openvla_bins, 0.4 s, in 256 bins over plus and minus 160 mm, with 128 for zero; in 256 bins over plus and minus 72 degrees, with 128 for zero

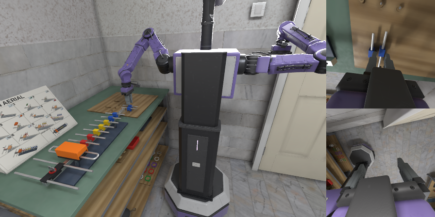R 744 -286 1025, 6 89 45, 95 9 -29, 94. L -250 -48 1157, 6 89 45, 34 -44 83, 24. Base. Camera 1315, -5 -89 -45

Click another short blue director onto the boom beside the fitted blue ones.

128 128 128 128 128 128 255 128 128 128 128 128 128 65 128 128 128
